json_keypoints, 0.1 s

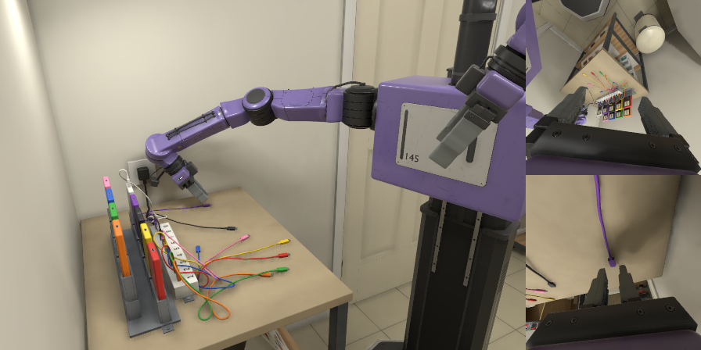R 326 -654 819, -49 29 -82, -50 -86 -1, 23. L 348 98 1158, 17 -48 -86, 94 34 0, 94. Base. Camera 926 333 1343, -61 -70 -37, -74 67 -3
{"right": {"points": [384.6, -689.2, 917.9, 337.1, -635.8, 819.1, 315.6, -672.9, 818.7]}, "left": {"points": [327.4, 155.6, 1261.4, 401.7, 117.9, 1157.9, 294.5, 79.0, 1158.0]}, "base": [0.0, 0.0, 0.000]}

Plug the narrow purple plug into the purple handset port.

{"right": {"points": [382.5, -687.3, 898.9, 335.9, -634.6, 799.2, 314.6, -672.4, 798.6]}, "left": {"points": [327.7, 155.5, 1261.3, 402.0, 117.8, 1157.8, 294.8, 78.8, 1157.9]}}
